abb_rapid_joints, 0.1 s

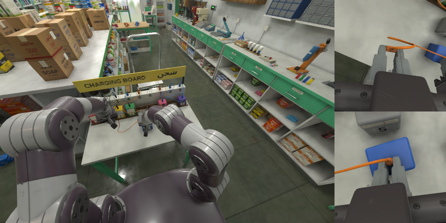R joints -26 17 66 57 -48 18 69, 545 -12 95, 52 0 -86, 0 -100 0, 11. L joints -3 4 39 86 -13 32 28, 514 189 234, 35 10 -93, 26 -96 0, 16. Torso joints 709. Base. Camera 17 -22 784, 64 -19 -74, -29 -96 0
T_ROB_R: MoveAbsJ [-25.7,16.6,66.2,56.7,-48.5,17.7,69.4], vmax, fine, tool0;
T_ROB_R: g_MoveTo 10.7;
T_ROB_L: MoveAbsJ [-3.3,3.8,38.6,86.3,-12.8,31.7,28.3], vmax, fine, tool0;
T_ROB_L: g_MoveTo 16.0;
Set_torso [709.4];
Set_base [0.0,0.0,0.0];

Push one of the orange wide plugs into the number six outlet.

T_ROB_R: MoveAbsJ [-25.7,16.6,65.3,57.8,-47.3,17.6,68.3], vmax, fine, tool0;
T_ROB_R: g_MoveTo 25.7;
T_ROB_L: MoveAbsJ [-3.3,3.6,38.6,86.5,-12.8,31.7,28.3], vmax, fine, tool0;
T_ROB_L: g_MoveTo 0.1;
Set_base [-0.1,-0.1,0.0];
